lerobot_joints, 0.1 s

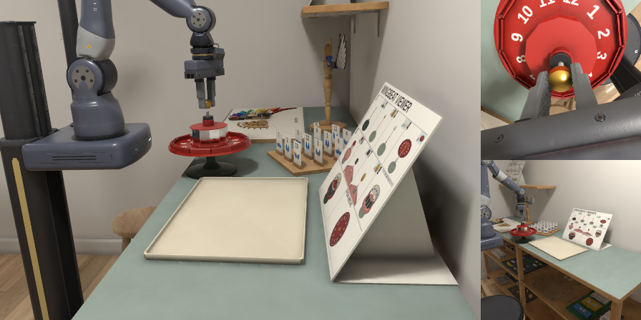R joints 1 16 110 0 54 -147, 385 -4 201, 0 0 -100, -55 -83 0, 26. Torso joints 585. Base. Camera 627 -1249 398, -12 95 -28, 99 11 -5
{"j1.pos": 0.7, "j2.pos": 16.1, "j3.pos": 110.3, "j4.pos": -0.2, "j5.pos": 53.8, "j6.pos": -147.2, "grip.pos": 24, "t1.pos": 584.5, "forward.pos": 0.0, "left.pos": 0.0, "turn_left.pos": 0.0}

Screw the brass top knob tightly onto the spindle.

{"j1.pos": 0.8, "j2.pos": 16.5, "j3.pos": 110.6, "j4.pos": -0.2, "j5.pos": 53.1, "j6.pos": -147.2, "grip.pos": 0, "t1.pos": 584.6, "forward.pos": -0.1, "left.pos": -0.1, "turn_left.pos": 0.0}
